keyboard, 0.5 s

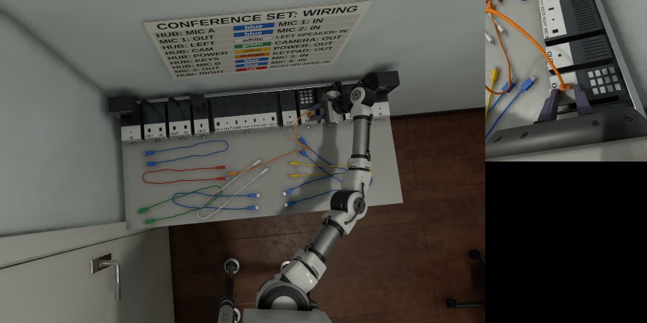R 269 1268 355, -58 81 -2, -10 -5 99, 29. Base. Camera 1319, 0 99 13, 100 0 0

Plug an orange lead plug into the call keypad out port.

> d15 r20 s2 l1
